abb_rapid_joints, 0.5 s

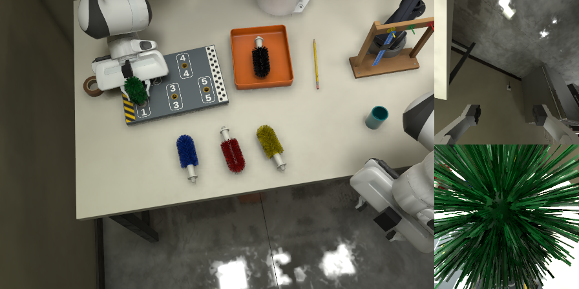R joints -47 40 30 122 76 40 30, 621 -418 51, 46 71 -53, 84 -54 0, 33. L joints 50 0 -37 158 7 -3 2, 516 263 170, 40 -9 -91, 10 99 -5, 70. Camera 826 150 1013, -23 -29 -93, -68 73 -6
T_ROB_R: MoveAbsJ [-47.0,39.7,30.5,122.2,76.4,39.6,29.8], vmax, fine, tool0;
T_ROB_R: g_MoveTo 32.9;
T_ROB_L: MoveAbsJ [50.5,0.2,-37.0,158.4,6.8,-2.9,1.8], vmax, fine, tool0;
T_ROB_L: g_MoveTo 70.1;

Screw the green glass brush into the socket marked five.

T_ROB_R: MoveAbsJ [-49.8,39.2,38.1,125.8,119.5,26.6,7.0], vmax, fine, tool0;
T_ROB_R: g_MoveTo 14.9;
T_ROB_L: MoveAbsJ [50.5,0.3,-37.0,158.3,6.6,-2.9,2.0], vmax, fine, tool0;
